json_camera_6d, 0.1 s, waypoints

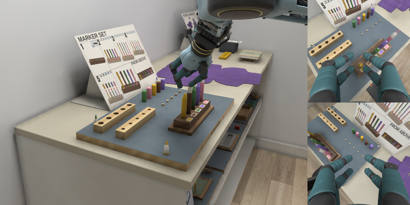R 183 -248 1193, -54 83 14, -32 -36 88, 27, tips 19 -22 131, 19 22 131, -19 22 131, -19 -22 131. L 91 -70 904, -25 52 82, 93 -12 36, 20, tips 19 18 131, 19 -18 131, -19 -18 131, -19 18 131. Base. Camera 456, 3 -93 -37
{"right": {"position": [0.183, -0.248, 1.193], "rotation": [-0.782, -0.425, -0.456, -0.319, -0.356, 0.878], "gripper": 0.027, "thumb": [0.019, -0.022, 0.131], "index": [0.019, 0.022, 0.131], "middle": [-0.019, 0.022, 0.131], "ring": [-0.019, -0.022, 0.131]}, "left": {"position": [0.091, -0.070, 0.904], "rotation": [-0.281, -0.845, 0.454, 0.927, -0.116, 0.356], "gripper": 0.020, "thumb": [0.019, 0.018, 0.131], "index": [0.019, -0.018, 0.131], "middle": [-0.019, -0.018, 0.131], "ring": [-0.019, 0.018, 0.131]}, "base": [0.000, 0.000, 0.000]}

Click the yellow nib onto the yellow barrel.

{"right": {"position": [0.182, -0.247, 1.194], "rotation": [-0.781, -0.424, -0.458, -0.317, -0.363, 0.876], "gripper": 0.027, "thumb": [0.019, -0.022, 0.131], "index": [0.019, 0.022, 0.131], "middle": [-0.019, 0.022, 0.131], "ring": [-0.019, -0.022, 0.131]}, "left": {"position": [0.073, -0.038, 0.868], "rotation": [-0.293, -0.854, 0.429, 0.917, -0.124, 0.378], "gripper": 0.020, "thumb": [0.019, 0.019, 0.131], "index": [0.019, -0.018, 0.131], "middle": [-0.019, -0.018, 0.131], "ring": [-0.019, 0.019, 0.131]}, "base": [0.000, -0.001, 0.001]}
